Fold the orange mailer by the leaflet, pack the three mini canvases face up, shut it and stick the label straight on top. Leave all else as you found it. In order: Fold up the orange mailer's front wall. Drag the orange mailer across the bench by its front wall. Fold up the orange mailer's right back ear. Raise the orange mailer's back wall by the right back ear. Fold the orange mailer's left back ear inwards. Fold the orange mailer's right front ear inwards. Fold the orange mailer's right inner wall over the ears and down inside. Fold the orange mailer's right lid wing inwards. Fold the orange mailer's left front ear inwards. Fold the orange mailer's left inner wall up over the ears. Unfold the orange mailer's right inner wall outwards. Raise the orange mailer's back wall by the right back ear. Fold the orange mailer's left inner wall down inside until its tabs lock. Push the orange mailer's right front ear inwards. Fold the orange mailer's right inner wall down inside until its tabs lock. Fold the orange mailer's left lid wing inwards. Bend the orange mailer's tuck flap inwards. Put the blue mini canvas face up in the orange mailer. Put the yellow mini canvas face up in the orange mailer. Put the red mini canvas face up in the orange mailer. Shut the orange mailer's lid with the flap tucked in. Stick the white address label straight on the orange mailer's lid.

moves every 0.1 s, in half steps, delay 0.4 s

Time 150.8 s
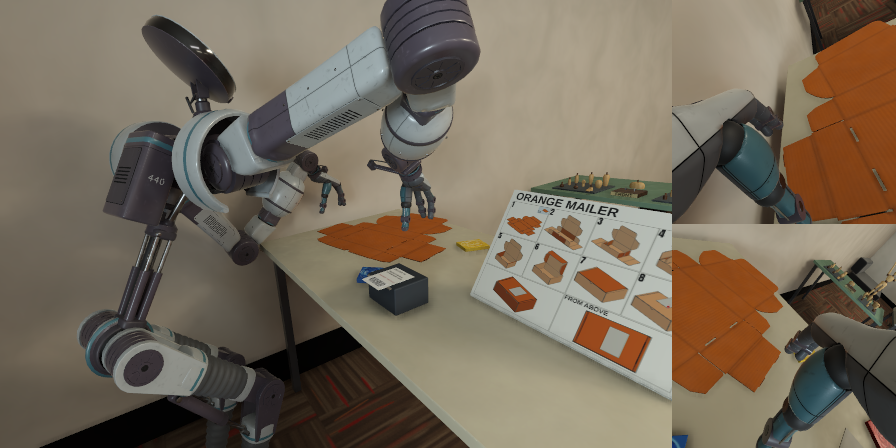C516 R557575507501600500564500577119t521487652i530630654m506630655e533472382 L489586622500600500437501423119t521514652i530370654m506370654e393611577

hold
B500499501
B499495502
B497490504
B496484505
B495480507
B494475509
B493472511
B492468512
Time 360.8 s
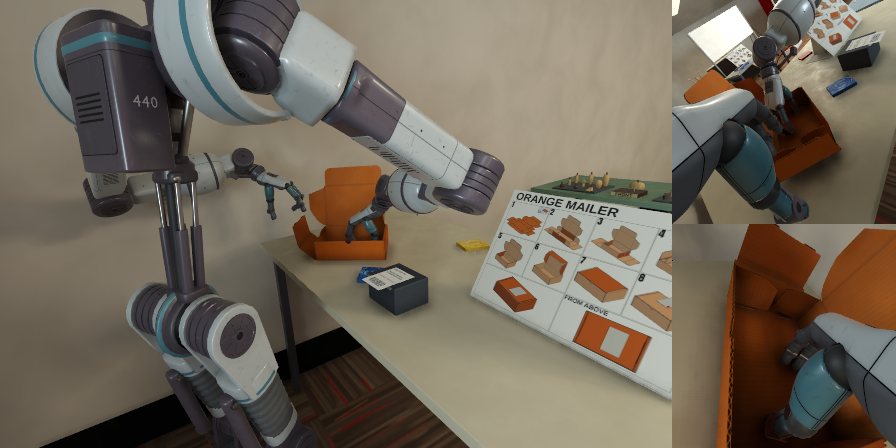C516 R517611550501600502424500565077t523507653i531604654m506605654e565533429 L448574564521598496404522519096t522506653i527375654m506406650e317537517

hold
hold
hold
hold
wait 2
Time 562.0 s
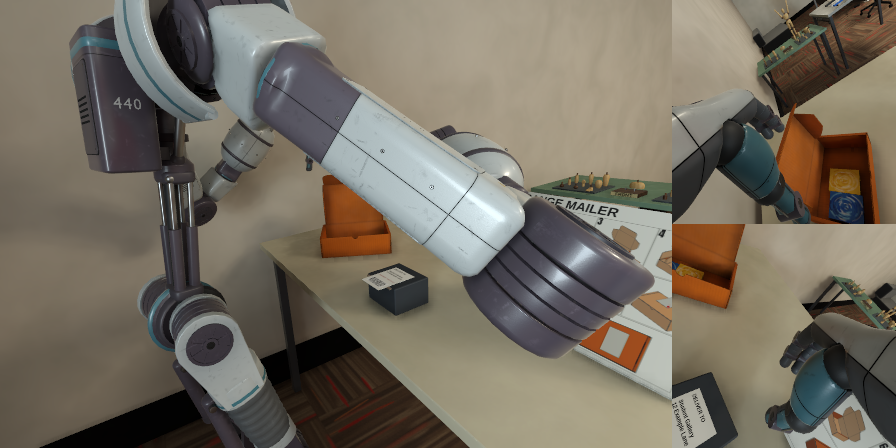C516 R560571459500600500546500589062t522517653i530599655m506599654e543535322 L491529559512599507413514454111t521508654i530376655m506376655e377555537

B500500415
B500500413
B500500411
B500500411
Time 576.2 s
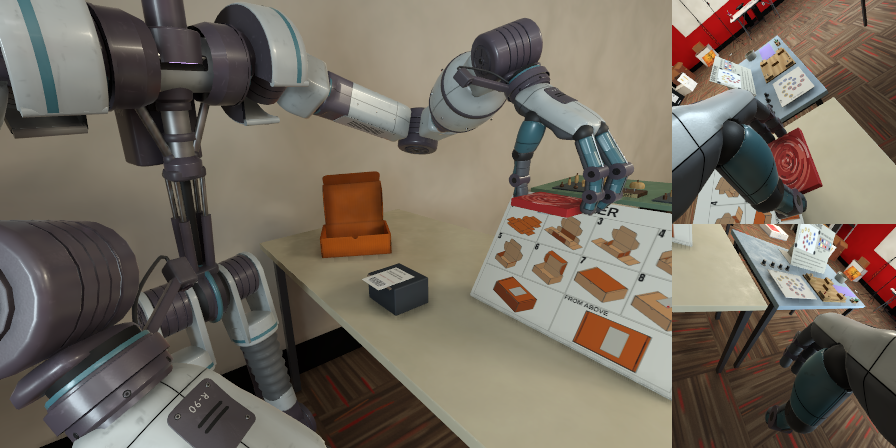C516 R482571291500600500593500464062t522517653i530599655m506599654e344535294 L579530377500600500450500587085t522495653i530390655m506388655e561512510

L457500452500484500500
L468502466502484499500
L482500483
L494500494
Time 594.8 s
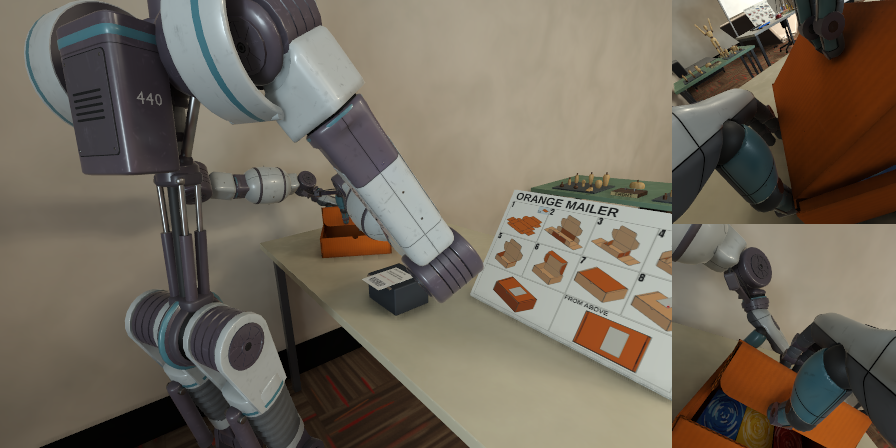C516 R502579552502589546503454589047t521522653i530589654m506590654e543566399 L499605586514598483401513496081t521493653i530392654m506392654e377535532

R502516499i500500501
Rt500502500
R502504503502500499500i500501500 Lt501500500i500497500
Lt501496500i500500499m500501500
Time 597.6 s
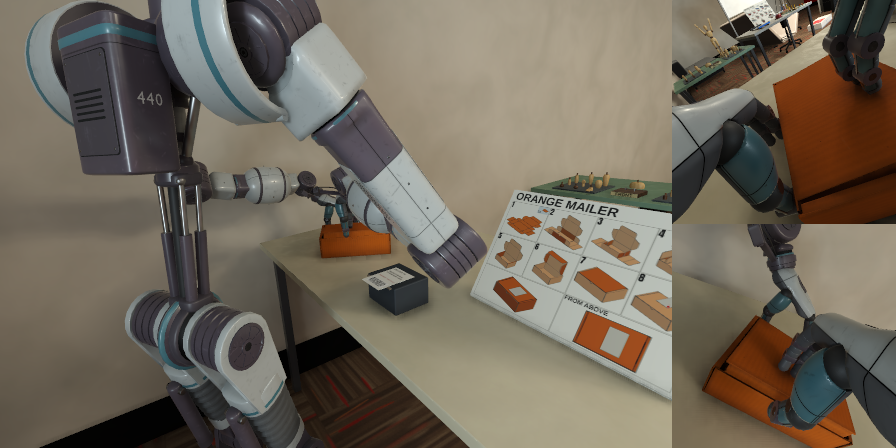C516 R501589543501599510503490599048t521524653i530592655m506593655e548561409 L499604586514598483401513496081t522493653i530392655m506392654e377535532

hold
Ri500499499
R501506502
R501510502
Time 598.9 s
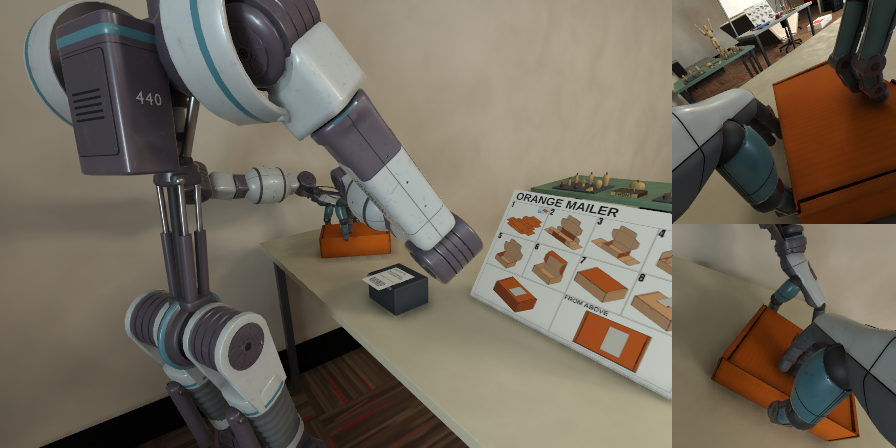C516 R501593542500600503503497600046t521524653i530591654m506591654e547560411 L499605586514598483401513496081t521493653i530392655m506392654e377535532

hold
R501498497t500503500i500499500m500498500 L495466522502500499500
R501476494t500506500i500496500m500495500 L490442535i500500499
R504450488502504496500 L481416534503498501500
R509432477511510495500t500505500i500495500m500495500 L474410512503496501500t500502500i500498500m500498500
R514436460521516491500i500498500m500499500 L470404494506490506500t500503500i500497500m500496500e437456517
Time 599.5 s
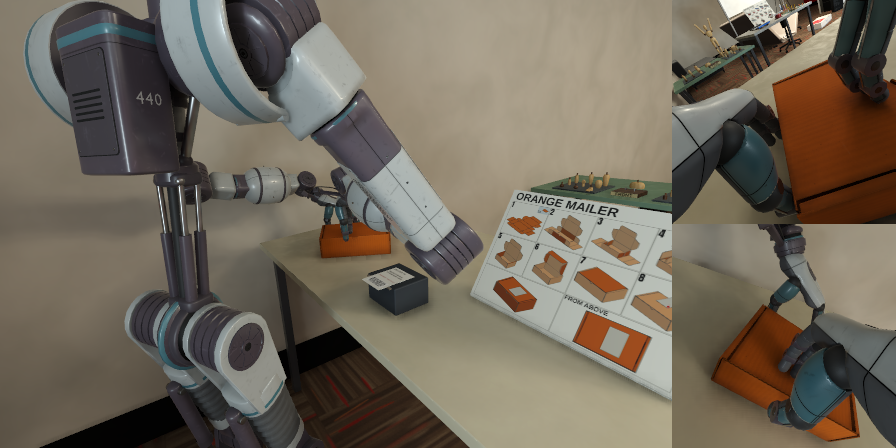C516 R501593542500600503504497600046t521524653i530590654m506591654e547560411 L499605586514598483401513496081t521493653i530392655m506392654e377535532

R522440450527520487500t501510498i500493499m500497499 L469404482508484509500e430450517
R529450443529522486500t500501500i500498500m500498500 L469406470509482511500
R533460440530522487500t500506498i500496499m500497499 L465418458507482510500
R535470436532522486500t499496501i500502501m500500501 L467434453507482510500
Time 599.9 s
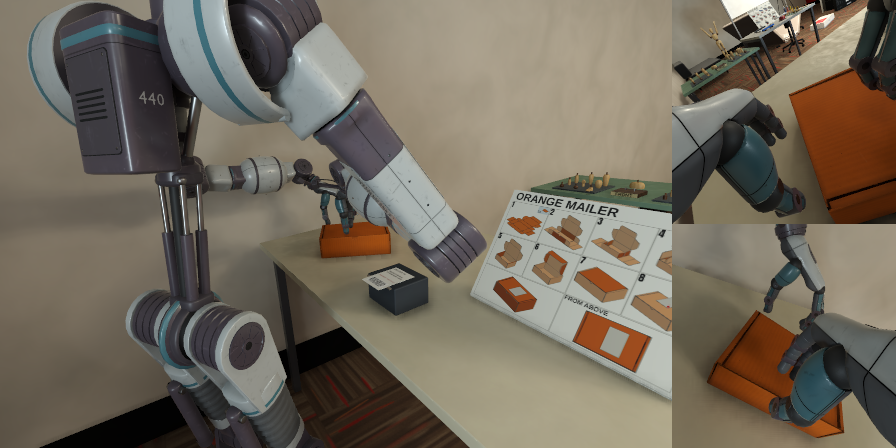C516 R502585539502600506507494600036t521530653i530587655m506586654e549560409 L495590592514598485401513495081t522493653i530391654m506392654e372530535

R535478434531522485500e491508396 L469450453509482511500
R535490429531522485500e485506390 L478464459509482511500
R537502428532522486500e477506384 L486474471508484509500
R537514428532522486500e463508381 L493488486504490507500
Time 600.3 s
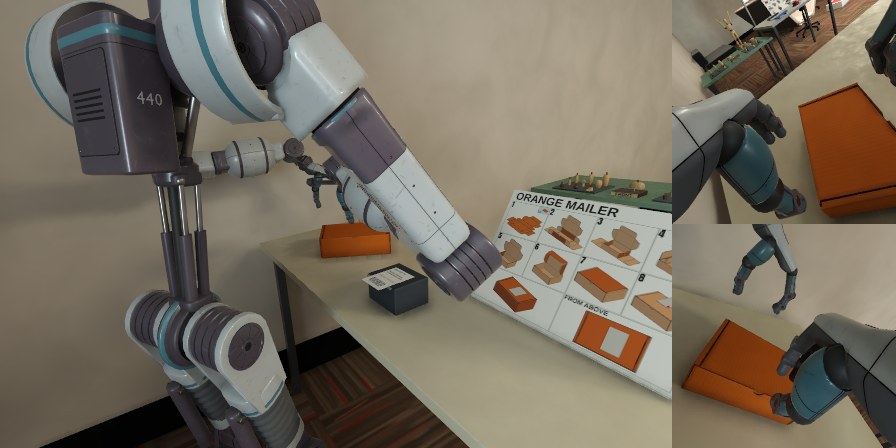C516 R508573529512596525520473594028t522535653i530582654m506584654e549562393 L488571586509599493402507484086t521495653i530389654m506388654e357520538

R536522431531524485500e453506385
R536526431531524485500e448504391
R533526433531522485500e445502397
R529526438531522485500e441504414
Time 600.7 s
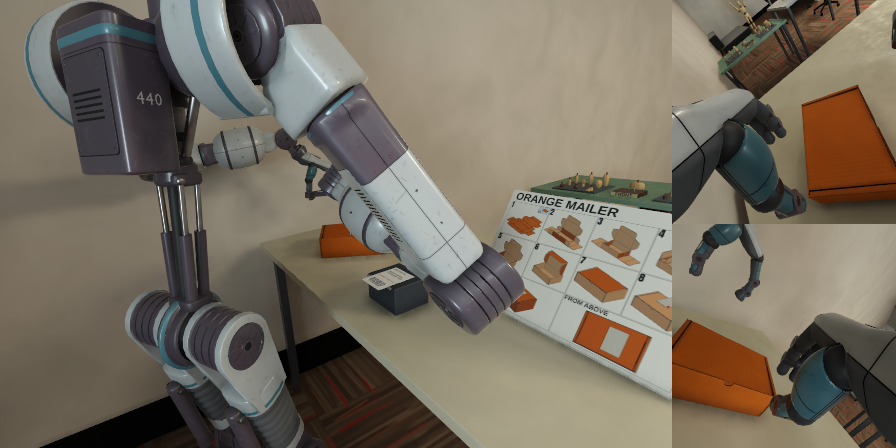C516 R516570516526587542530451582032t521532653i530584655m506584655e547563371 L483562578502600501404503471087t521495653i530389654m506388654e348515537

R524524449532524484500e439508437
R517520460533524485500
R510516472529522486500
R505512485518514491500 L500504500
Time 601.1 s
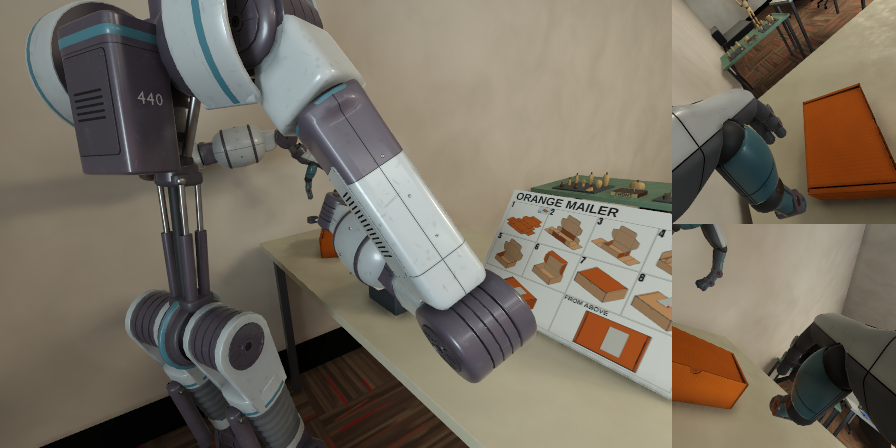C516 R524573502541573555536432564032t521532653i530584655m506584655e537564348 L483562578501600501405501470087t521495653i530389654m506388654e348515538

R502506496
R503502501502502499500
hold
B499500499
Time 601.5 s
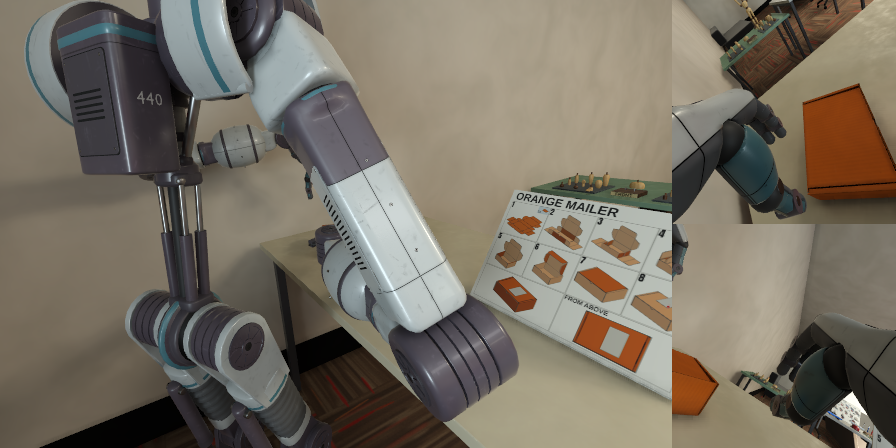C516 R529576493556555562537417541032t521532653i530584655m506584655e526566339 L483562578501600501405501470087t521495653i530389654m506388654e348515538

B494504494
B483510484
B471518472
B460525462
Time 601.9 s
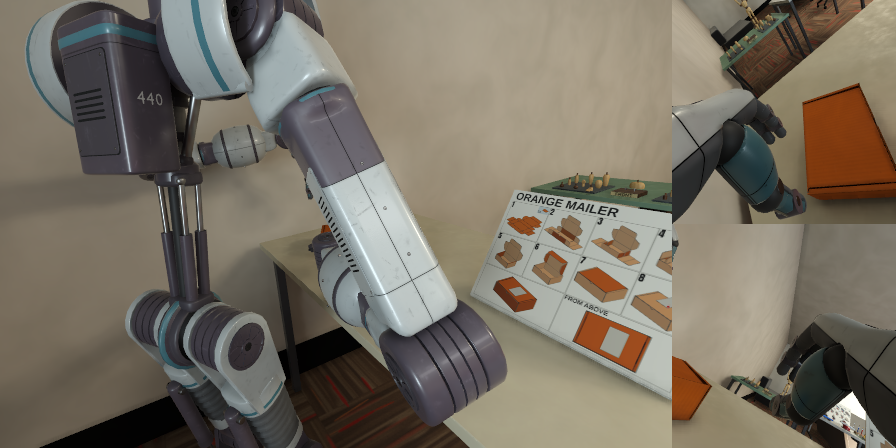C516 R529576493559552562536415537032t521532653i530584655m506584655e524567339 L483562578501600501405501470087t521495653i530389654m506388654e348515538

B452531455
B447534450
B446535448
B448534449
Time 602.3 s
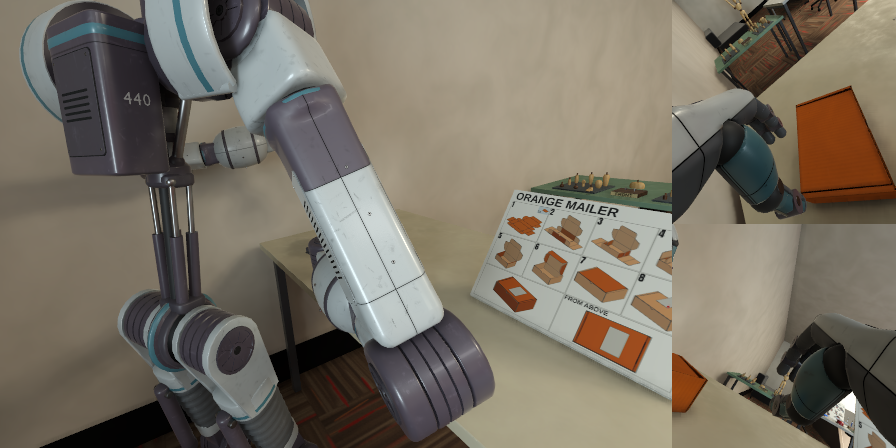C516 R527577486561553559538415536032t521532653i530584655m506584655e515567332 L485563573500600500403501474087t521495653i530389654m506388654e348515537

B453530454
B460525461
B470519470
B482512481
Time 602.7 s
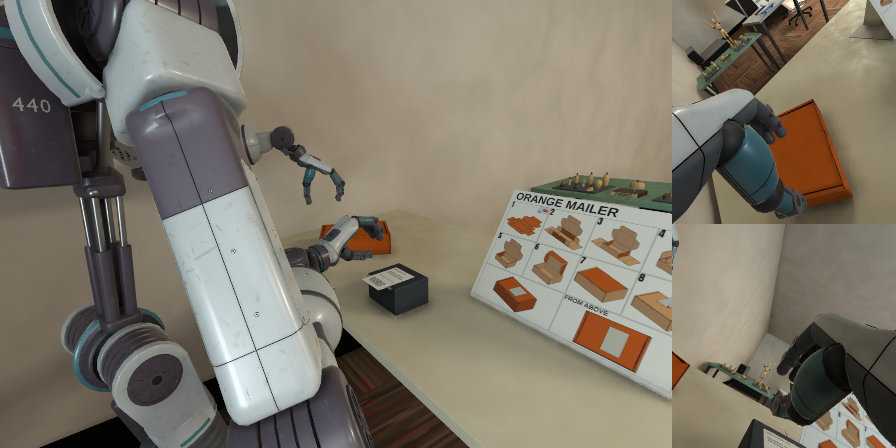C516 R513576460569552550542415530032t521532653i530584655m506584655e481567310 L483561552501600501401501487087t521495653i530389654m506388654e344515537

hold
hold
hold
hold
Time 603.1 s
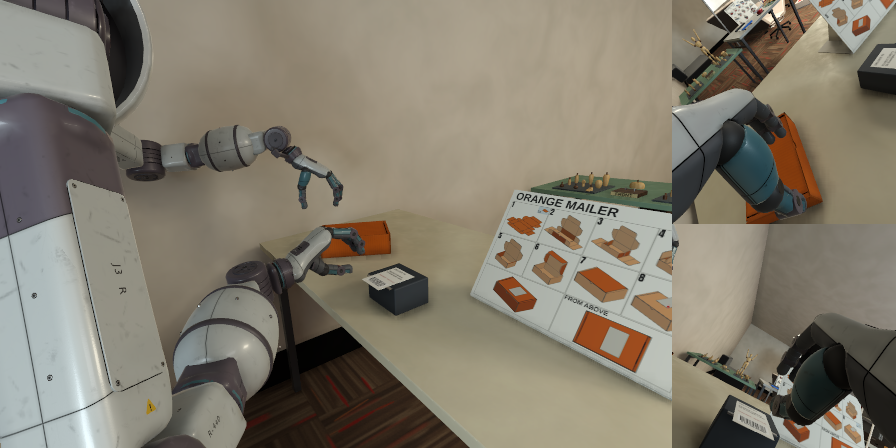C516 R500576440575552542545414525032t521532653i530584655m506584655e451567295 L481561535502600501400502499087t521495653i530389654m506388654e341515537

hold
hold
hold
hold
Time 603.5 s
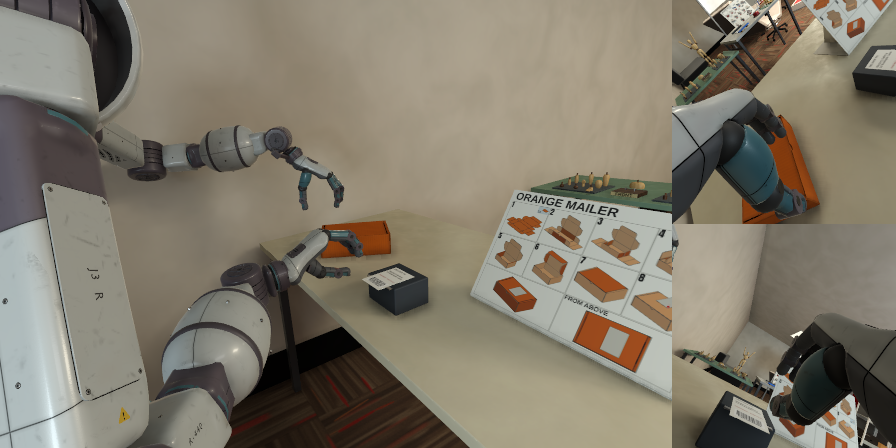C516 R500577439575552541546415524032t521532653i530584655m506584655e448567294 L482562534501600501400501500087t521495653i530389654m506388654e342515537

hold
hold
R506508506502500496500
R510526512
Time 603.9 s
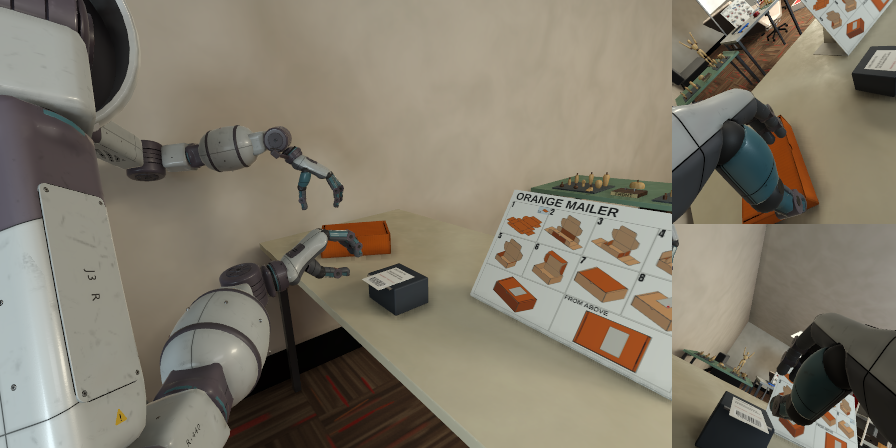C516 R499576439575552541546415524032t521532653i530584655m506584655e448567294 L481561534501600501400501500087t521495653i530389654m506388654e341515537

R515554516501500497500
R518574517501500497500
R525578520
R531568522e515512533
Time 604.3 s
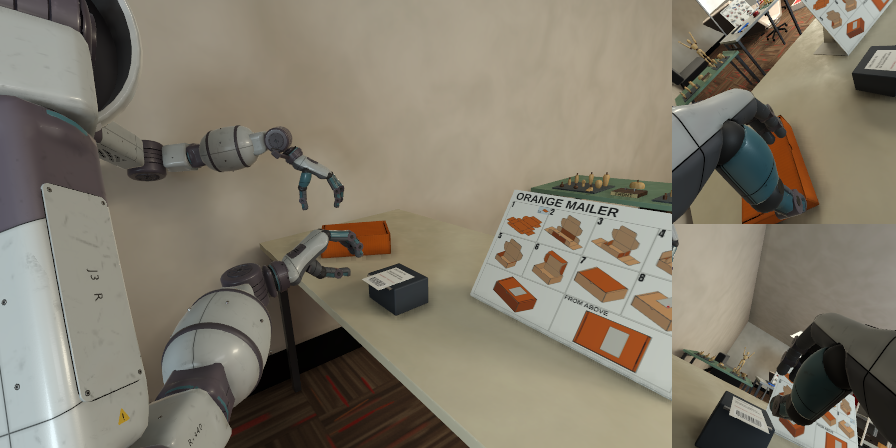C516 R500577439575551541545414524032t521532653i530584655m506584655e448567294 L482562534501600501400501500087t521495653i530389654m506388654e342515537

R541544526
R545524525
R540508521
R530502516
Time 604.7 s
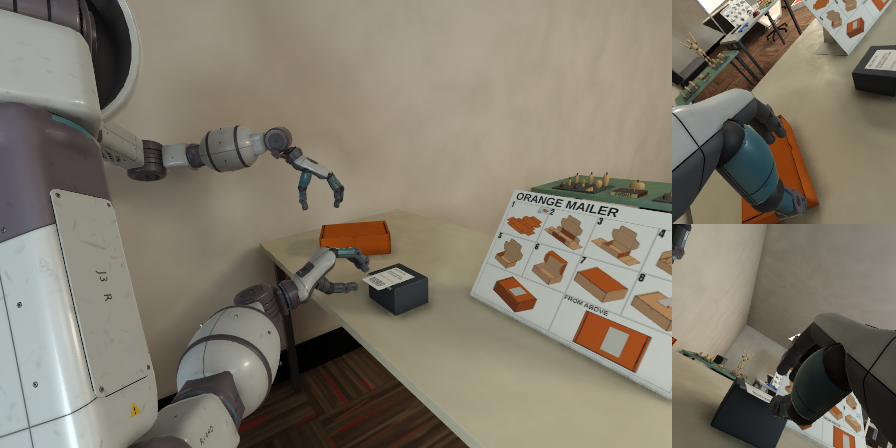C516 R504590443577549542543413523032t521532653i530584655m506584655e448570299 L482562534501600501400501500087t521495653i530389654m506388654e341515537

R514500507500500500500
hold
R500500500
hold
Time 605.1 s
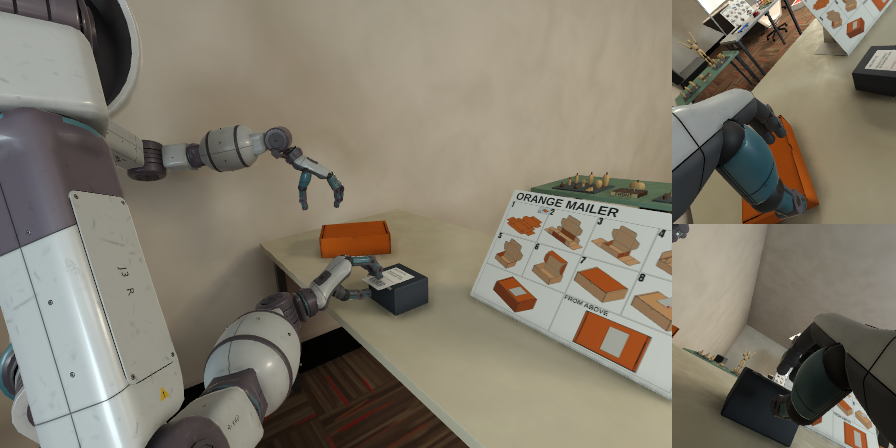C516 R513596448577549542543413523032t521532653i530584655m506584655e452572306 L482562534501600501400501500087t521495653i530389654m506388654e341515537

Li500499500
Lt520492501i501488499m500495501
Lt555461494i503471493m500480501
Lt569429473i505454481m500452493
Lt547407451i506454474m500440481
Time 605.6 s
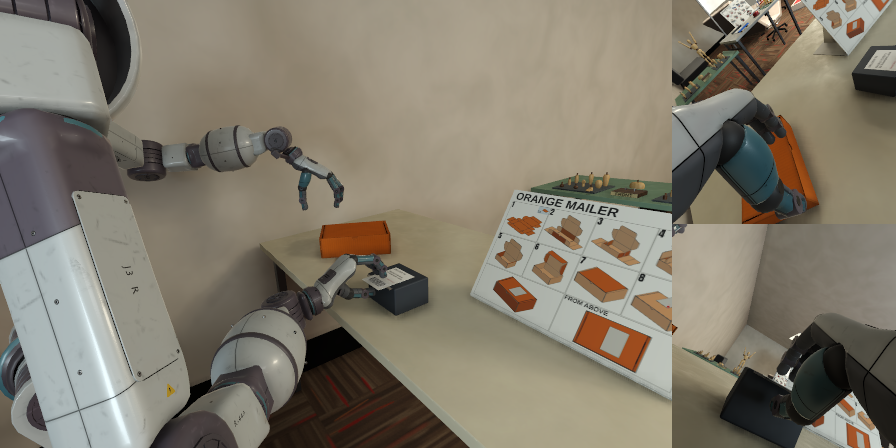C516 R515596449577549542543413523032t521532653i530584655m506584655e453572307 L482562534501600501400501500087t521495653i530389654m506388654e341515537

Lt502412444i505465474m500453478
Lt481442461i503482484m500476484
Lt479472481i501490490m500488489
Lt490492496m500491491
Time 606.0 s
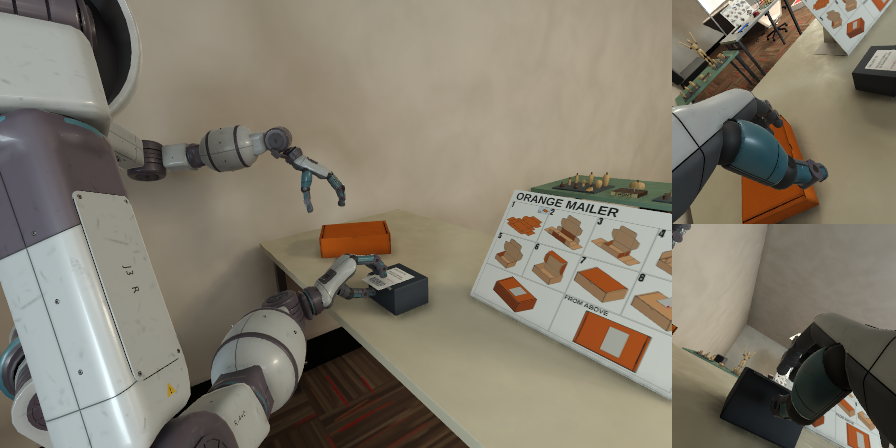C516 R515596449577549542543413523032t521532653i530584655m506584655e453572307 L482562534501600501400501500079t575462648i533360647m506365655e341515537

Rt500503500i500497500m500497500 Lt494497500i500498498
Rt500506500i500493500m500494500
hold
Rt500505500i500493500m500494500 Lt500501500
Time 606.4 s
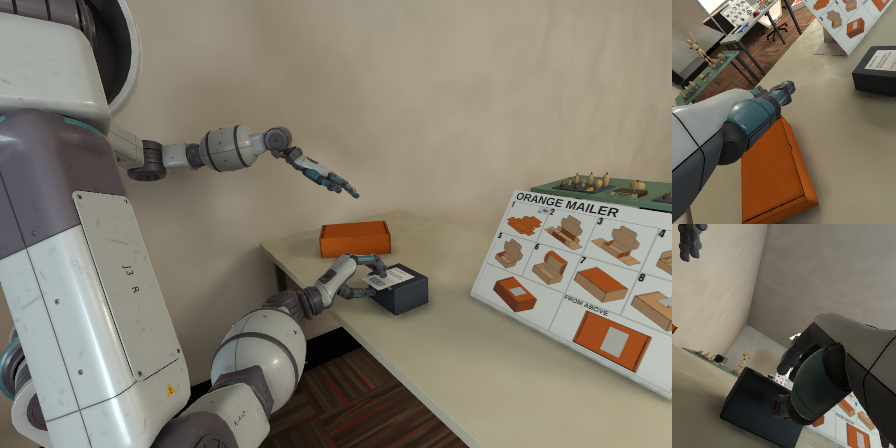C516 R515596449577549542543413523032t521532653i530584655m506584655e453572307 L482562534501600501400501500033t579375592i537325622m506317633e341515537

Rt500505500i500493500m500494500 Lt499500500
Rt500505500i500493500m500494500
Rt500505500i500493500m500494500
Rt500505500i500493500m500494500
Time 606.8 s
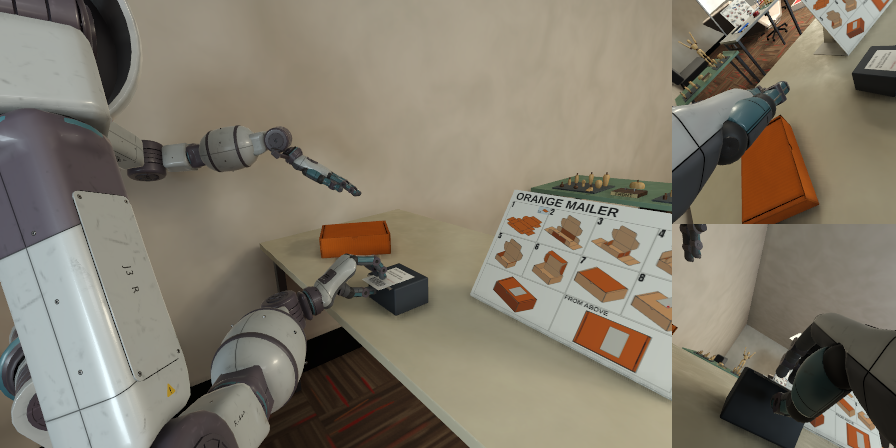C516 R515596449577549542543413523022t521537653i530578655m506579655e453572307 L482562534501600501400501500035t574372592i537323620m506311626e341515537

Rt500505499i500494499m500494499
Rt500505500i500498499m500494499
R500502500t500506500m500499499
Rt500501500i500495499m500498499
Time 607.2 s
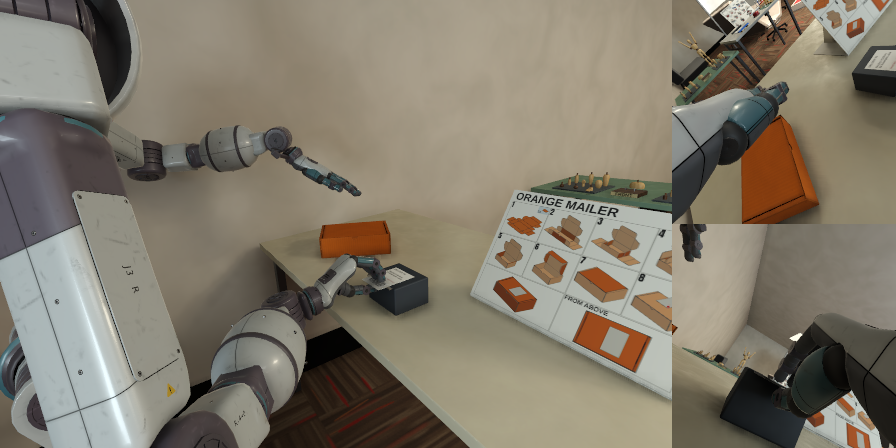C516 R515596449577549542543413523009t521542654i530571655m506572655e453572307 L482562534501600501400501500035t573372592i537323620m506311626e341515537

Rt500502498i500493498
hold
Rm500497499
R497500499
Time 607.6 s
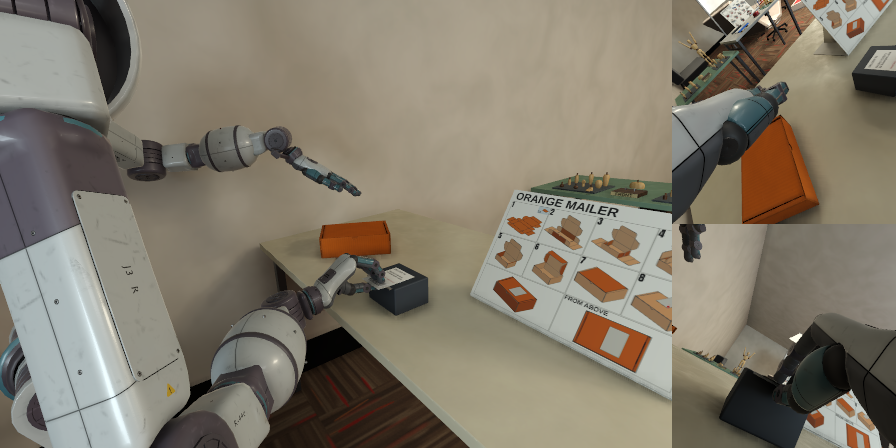C516 R515596449577549542543413523002t521546654i530569655m506569655e453572307 L482562534501600501400501500035t573372592i537323620m506311626e341515537

R493480497
R488456493
R479440490
R477438486i500499500
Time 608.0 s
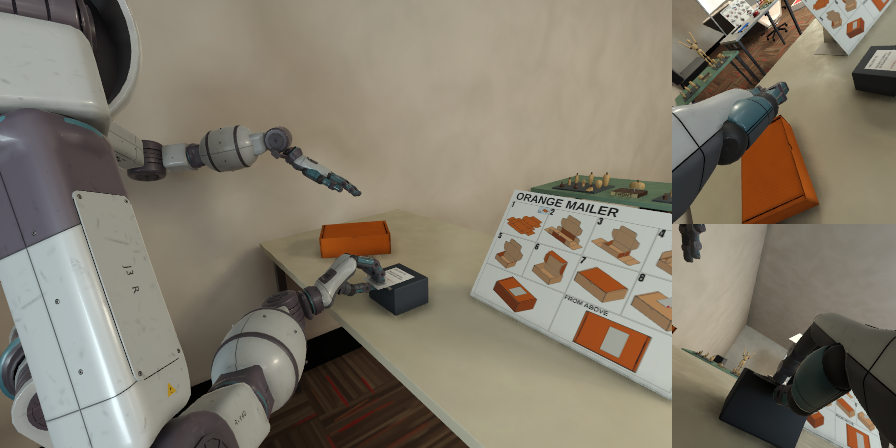C516 R515596449577549542543413523001t521546653i530567655m506568655e453572307 L482562534501600501400501500035t573372592i537323620m506311626e341515537

R478442488e502490482
R485442491
R492440495
R496444501500498500500t501502500
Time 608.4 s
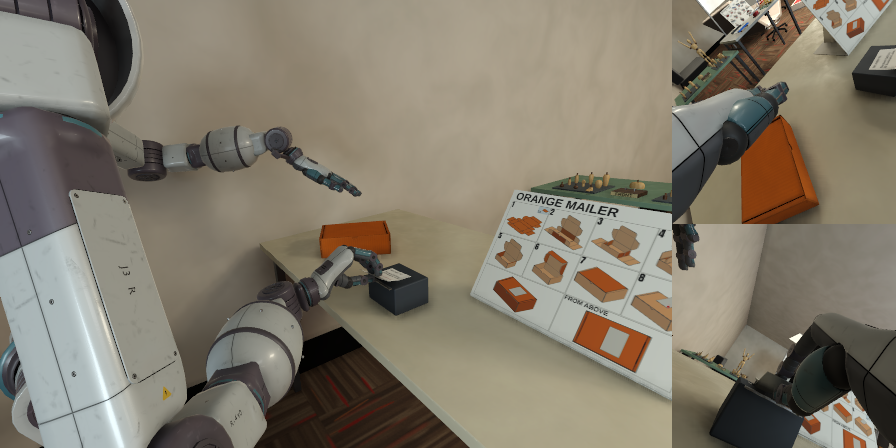C516 R513589448577549542543413523000t521547652i530564654m506567654e452571304 L482562534501600501400501500035t573372592i537323620m506311626e341515537

R498462523500488500500
R502484551500478500500 L499498503
R507496579499472498500e554496534 L498492516503500498500
R507500598500470500500e557500551 L495498532504500495500
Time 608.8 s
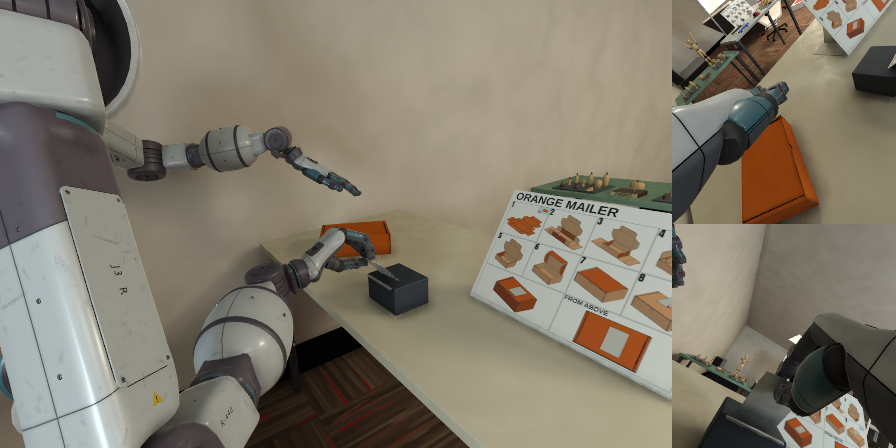C516 R509576446577549542543413523000t521547652i530564655m506567654e452569301 L482562534501600501400501500035t573372592i537323620m506311626e341515537

R506500608500470500500e557500561 L490512547504500495500
R505500609500468500500 L484526556502500496500
R506498608500468500500 L482528560505500497500
R508498607500468500500 L482528560505500497500
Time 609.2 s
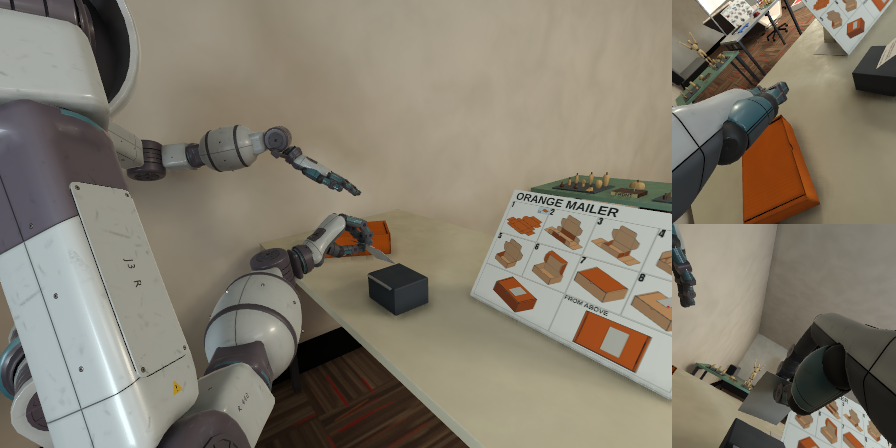C516 R509571456571549550540413529000t522547653i530564655m506567654e459569305 L482561535502600502400502500035t573372592i537323620m506311626e341515537

R507498610501468502500e554492575 L483528559505500497500
R507498610498468501500e554488579 L485526560502500496500
R507500610498470501500e549488582 L483528559502500496500
R507500610498470501500e541488585 L483530559505500497500
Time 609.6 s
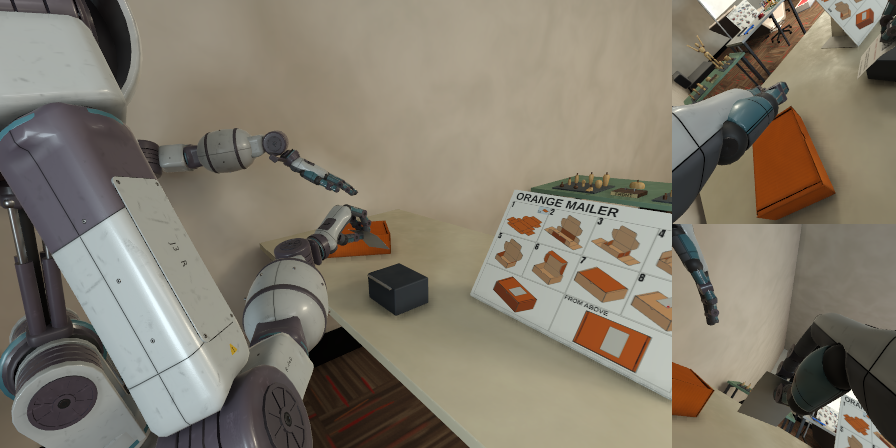C516 R510571479559549564532413537000t522547653i530564655m506567654e470569318 L479565546505600504400505501035t573372592i537323620m506311626e337514537

R507498610501468502500e536486588 L483530559505500497500
R507496610501468502500 L484526556504500495500
R509500597498472501500 L486522548
R508500588498476501500e516488583 L488520537503500498500
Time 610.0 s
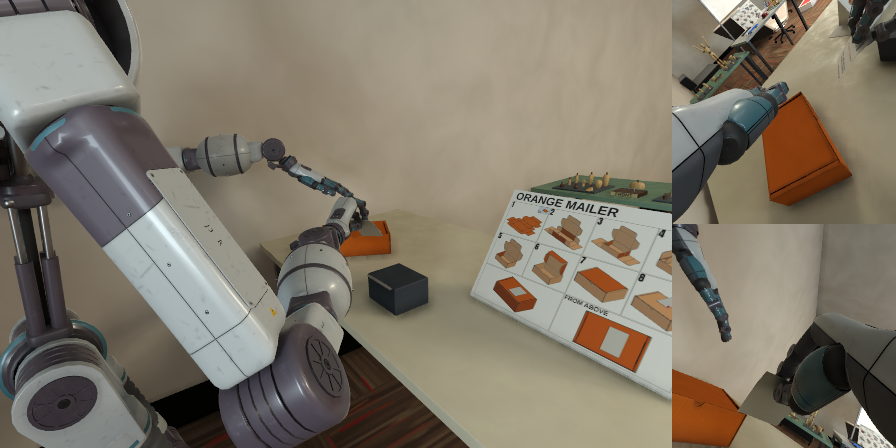C516 R511571502545549575524413543000t522547653i530564655m506567654e479568335 L476570558507600506400507501035t573372592i537323620m506311626e335515536

R505500580498478501500e548462576 L493512529505500497500
R503502577498478501500e585428571 L494510520
R508502571498480501500e599406571 L498508516503500498500
R509506568498482501500e585404576 L498508511
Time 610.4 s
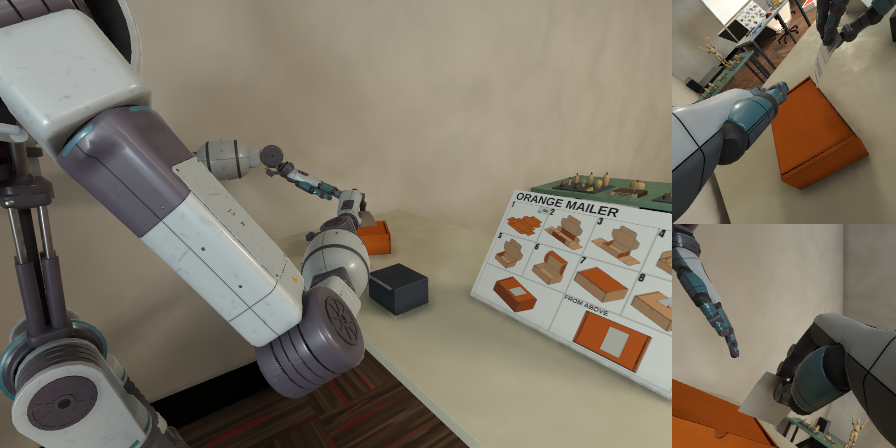C516 R512570524528550582515413547000t522547653i530564655m506567654e484566353 L472576570509599509400509501035t573372592i537323620m506311626e333516536

R507514569498484501500e559418583 L497506507
R504520569498488501500e534436585
R502522554
R501522535499498498500 L500500500
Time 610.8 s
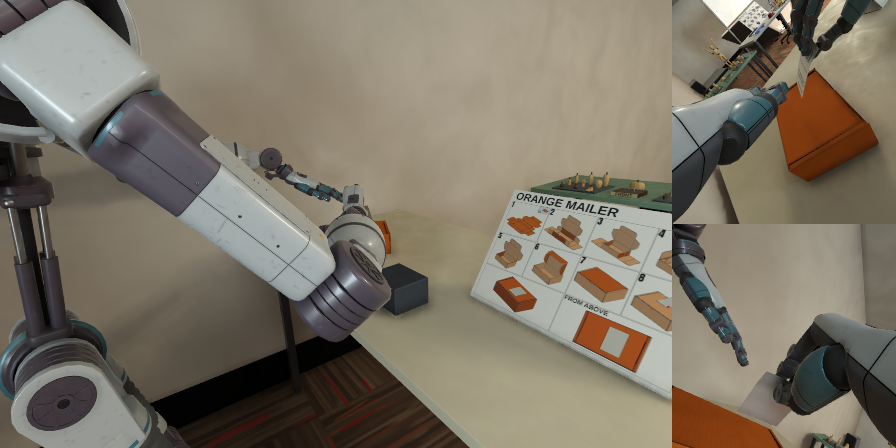C516 R512570540516550585508413549000t522547653i530564655m506567654e498554368 L471578575511599511401511502035t573372592i537323620m506311626e333516535

R501514516
hold
hold
hold
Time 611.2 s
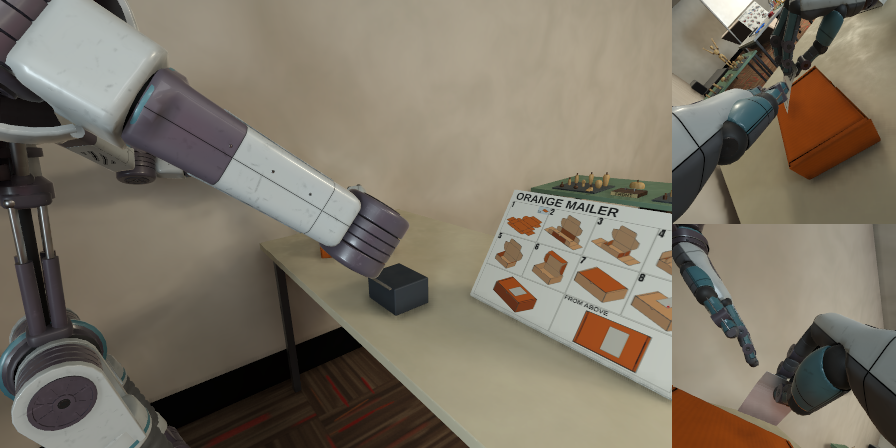C516 R513574554508550586504413550000t522547653i530564655m506567654e506540385 L471579576511599512401511502035t573372592i537323620m506311626e333517535

R494510509498498501500
R490518514499496503500
R489518505499496503500
R495518489
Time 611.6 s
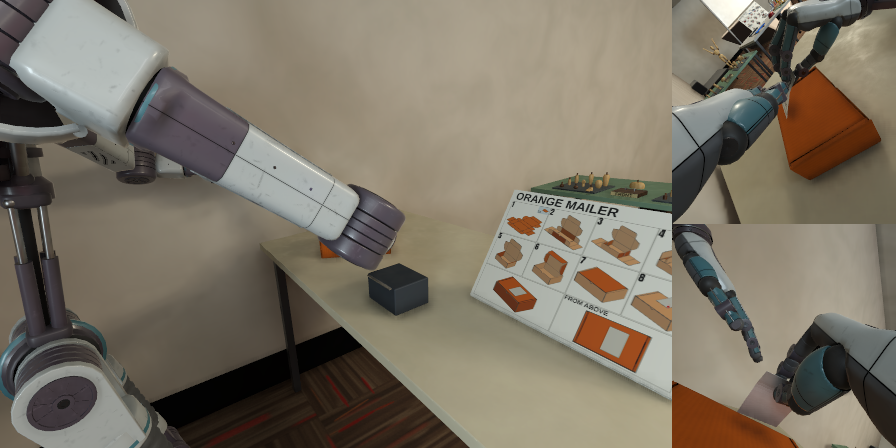C516 R513575556508550586503413550000t522547653i530564655m506567654e506539388 L471579576511599512401511502035t573372592i537323620m506311626e333517535

R500516481
R500516481
R499518484
R500520486
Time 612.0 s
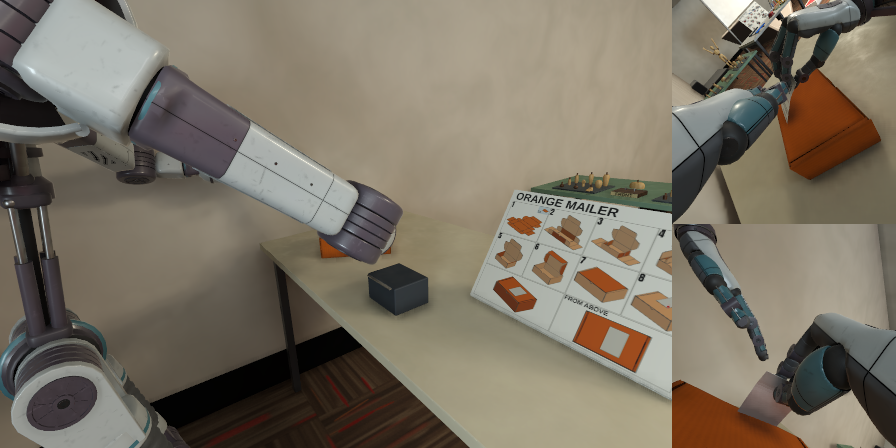C516 R512578557506550586504414550000t522547653i530564655m506567654e506538390 L471579576511599512401511502035t573372592i537323620m506311626e333517535

R500518488
R501518487
R501522487
R501526487
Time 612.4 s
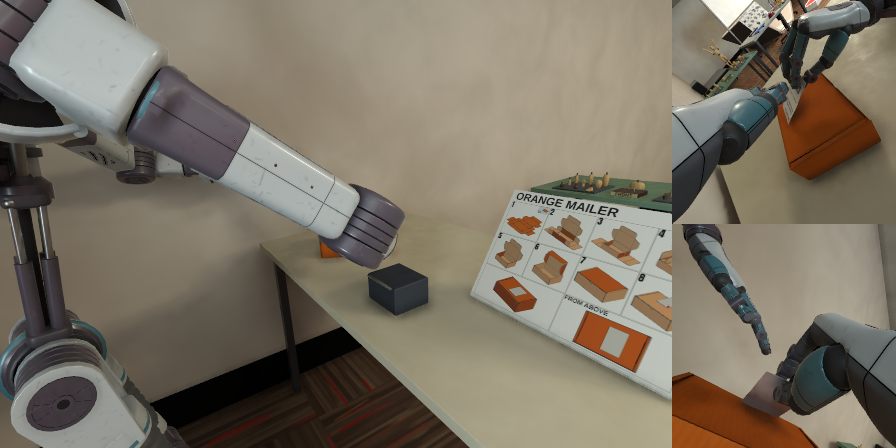C516 R511581554506551586504414550000t522547653i530564655m506567654e506539388 L471578575511599512401511502035t573372592i537323620m506311626e333517535

R499518491
hold
hold
hold
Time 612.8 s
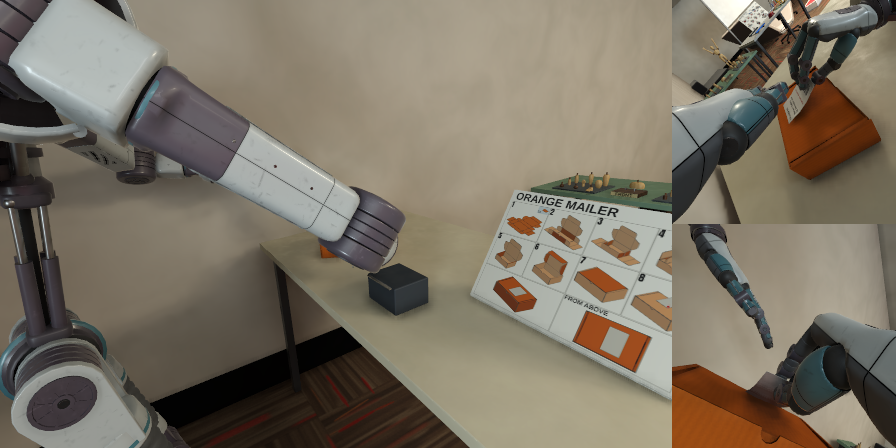C516 R511585551506551586504414550000t522547653i530564655m506567654e506540386 L471579576511599512401511502035t573372592i537323620m506311626e333517535

R501502502493500500500 L509506506503510505500
R502502506486498500500 L520510513508520512500
R504500507484498501500 L535516513510526515500
R505502504482496502500 L544524512510526515500
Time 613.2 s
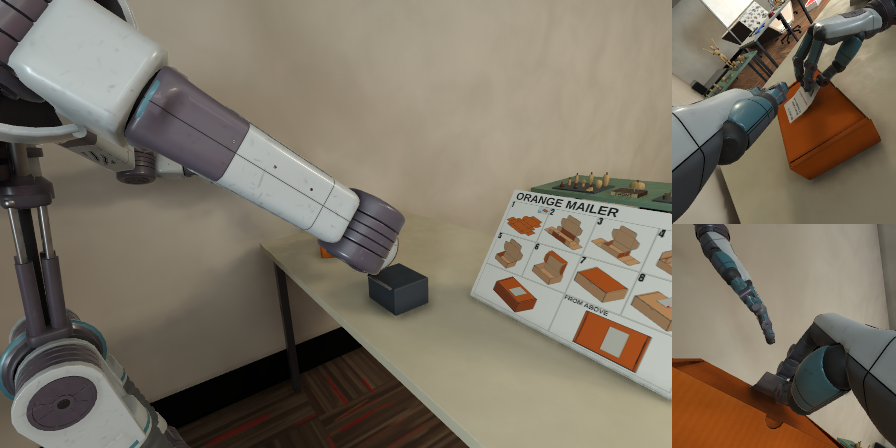C516 R511588550506551586504414550000t522547653i530564655m506567654e506540386 L471579576511599512401511502035t573372592i537323620m506311626e333517535

R502506503481496500500e517478503 L546530508508524516500
R501500504483498499500 L544528509510524515500
R499500503488498500500e508486505 L539528513510524515500
L528538513509524513500
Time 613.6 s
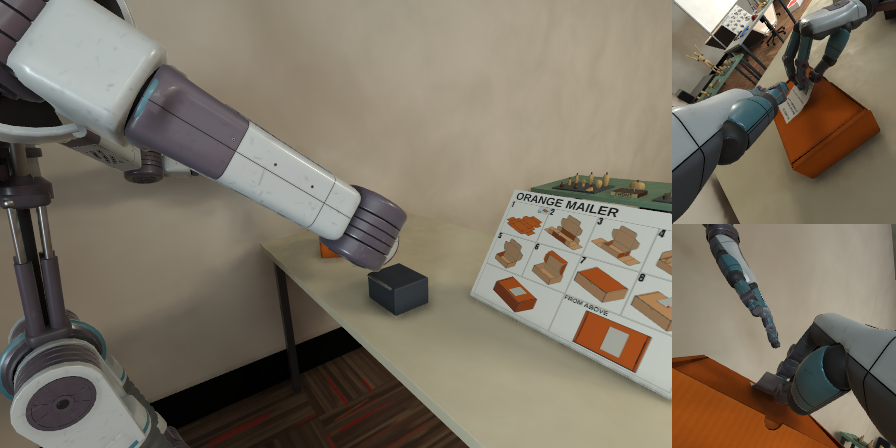C516 R512588551505557582503418557000t522547653i530564655m506567654e507539386 L475580578506599515401504513035t573372592i537323620m506311626e341516536

L518538512507516510500
L509540506504508507500
L502534503
L499522503
